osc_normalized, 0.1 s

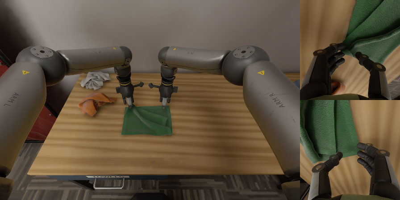R 630 -83 842, -7 1 -100, 98 -19 -7, 37, tips 0 -28 145, 23 26 147, 0 27 146, -23 27 146. L 631 121 841, -8 -3 -100, -95 -29 9, 26, tips 0 23 145, 23 -21 147, 0 -21 147, -23 -20 147. Base. Head 0 49. Camera 135 0 1443, 66 0 -75, 0 -100 0

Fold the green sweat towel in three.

[-0.047, 0.013, 0.001, -0.007, -0.007, -0.022, 0.40, 0.000, 0.000, 0.000, 0.000, 0.000, 0.000, 0.000, 0.000, 0.000, 0.000, 0.000, 0.000, -0.004, 0.000, 0.000, 0.000, 0.000, 0.000, 0.73, 0.000, -0.008, 0.000, 0.000, 0.008, 0.000, 0.000, 0.008, 0.000, 0.000, 0.008, 0.000, 0.000, 0.000, 0.000, 0.000, 0.000]
